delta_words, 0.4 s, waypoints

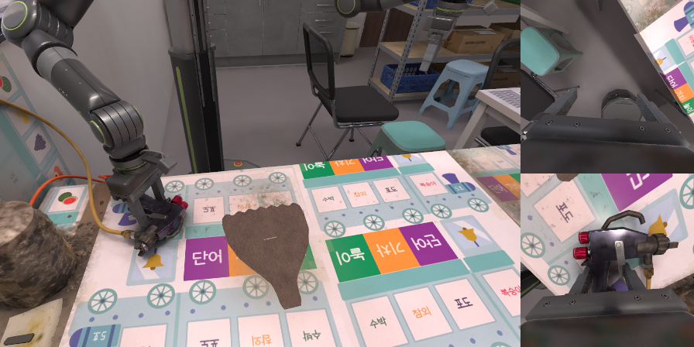R -229 465 415, 6 100 -4, -32 -2 -95, 56. L 499 284 843, 0 100 0, -59 0 -81, 110. Camera 1251, 1 65 76, 100 -1 0

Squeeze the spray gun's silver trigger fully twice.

R right 54 up 57 near 4 tipnear 7 ccw 2 tipright 10 close 4 L away 2 tipaway 0
